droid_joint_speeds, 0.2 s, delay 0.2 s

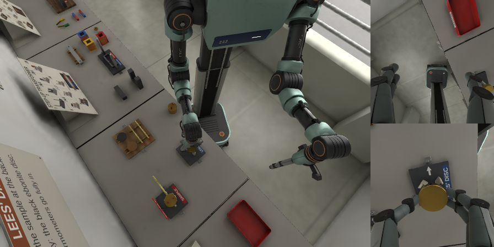R joints -2 2 101 2 -99 -110, 408 -250 96, 0 0 -100, -35 94 0, 49, tips 0 -33 145, 12 33 146, -12 33 146. L joints 45 -15 69 -12 -115 96, 611 116 308, 0 0 -100, 0 -100 0, 126, tips 0 75 145, 12 -74 147, -12 -74 147. Torso joints 931. Base. Camera 684 -333 1084, -39 7 -92, 19 98 0

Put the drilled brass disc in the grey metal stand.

[0.00, 0.00, -0.08, 0.00, 0.08, 0.00, 0.73, 0.000, 0.000, 0.000, 0.000, 0.000, 0.000, 0.000, 0.000, 0.000, 0.00, 0.00, 0.00, 0.00, 0.00, 0.00, 0.00, 0.000, 0.000, 0.000, 0.000, 0.000, 0.000, 0.000, 0.000, 0.000, 0.000, 0.000, 0.000, 0.00]
